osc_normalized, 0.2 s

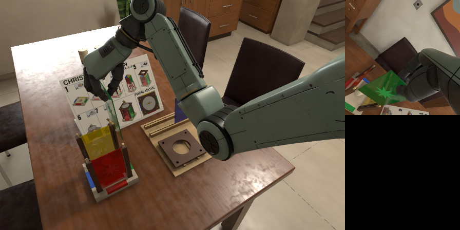R 260 556 402, 9 22 -97, -81 59 6, 0, tips 19 47 148, 31 64 150, 8 65 150, -13 51 67. Base. Camera -152 191 809, 68 26 -69, 37 -93 1

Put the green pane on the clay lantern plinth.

[-0.005, -0.001, 0.000, 0.001, 0.017, -0.017, 0.99, 0.000, 0.000, 0.000, 0.000, 0.000, 0.000, 0.000, 0.000, 0.000, 0.000, 0.000, 0.000, 0.000, 0.000, 0.000]
